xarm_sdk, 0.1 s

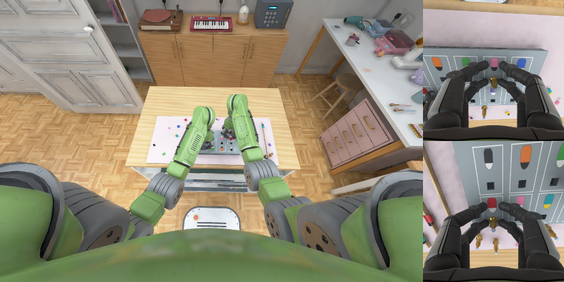R 552 -100 46, 1 0 -100, 4 100 0, 19, tips 18 -18 146, 18 17 146, -18 17 146, -18 -17 146. L 481 53 47, 1 5 -100, -1 100 5, 17, tips 18 17 147, 18 -16 147, -18 -17 146, -18 17 147. Base. Camera 100 1 781, 48 1 -88, 2 -100 0
right.set_servo_cartesian([551.9, -99.5, 45.9, 180.0, 0.5, 177.9])
right.set_gripper_position(125)
right.move_thumb(18.4, -17.6, 146.2)
right.move_index(18.4, 17.0, 146.4)
right.move_middle(-18.4, 16.7, 146.4)
right.move_ring(-18.4, -16.8, 146.5)
left.set_servo_cartesian([481.1, 52.9, 46.9, 177.2, 0.7, -179.7])
left.set_gripper_position(112)
left.move_thumb(18.4, 16.8, 146.8)
left.move_index(18.4, -15.9, 146.7)
left.move_middle(-18.4, -17.2, 146.4)
left.move_ring(-18.4, 16.9, 146.9)
base.move(0.0, 0.0, 0.0)

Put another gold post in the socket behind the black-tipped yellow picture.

right.set_servo_cartesian([554.0, -100.6, 59.1, 180.0, 0.4, 177.9])
right.set_gripper_position(134)
right.move_thumb(18.4, -18.2, 146.1)
right.move_index(18.4, 17.4, 146.1)
right.move_middle(-18.4, 17.9, 146.7)
right.move_ring(-18.4, -17.5, 146.3)
left.set_servo_cartesian([481.1, 53.7, 59.2, 177.1, 0.7, -179.7])
left.set_gripper_position(124)
left.move_thumb(18.4, 17.4, 146.9)
left.move_index(18.4, -17.2, 146.9)
left.move_middle(-18.4, -17.6, 146.4)
left.move_ring(-18.4, 18.4, 146.8)
base.move(0.0, 0.2, 0.0)
